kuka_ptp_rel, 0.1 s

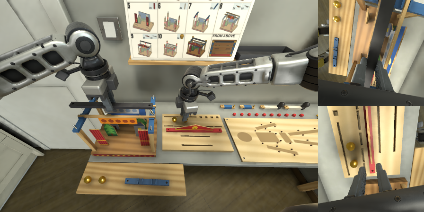R joints 90 37 -112 96 -93 68 -31, 453 -165 147, 1 0 -100, -100 -1 -1, 22. L joints 79 34 -73 103 83 -102 148, 434 122 282, 1 0 -100, 99 -15 1, 19. Torso joints 479. Base. Head -7 47. Camera 119 -9 591, 68 -8 -73, -12 -99 0

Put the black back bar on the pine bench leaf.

R: PTP_REL {A1 1.69, A2 -1.99, A3 1.30, A4 0.41, A5 1.56, A6 1.97, A7 2.85}
L: PTP_REL {A1 -1.14, A2 2.70, A3 -0.74, A4 5.76, A5 0.03, A6 0.93, A7 3.40}
L: GRIP(10.9)
